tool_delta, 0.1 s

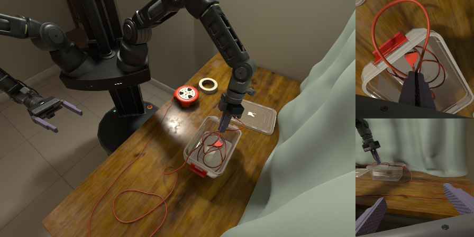R -460 584 422, 89 12 -45, -41 -23 -88, 110. L 190 621 405, -14 95 -28, 15 -26 -95, 4. Camera 742, 0 80 59, 100 0 0

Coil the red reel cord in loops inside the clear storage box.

R500500500500500500500 L483487542512506472496
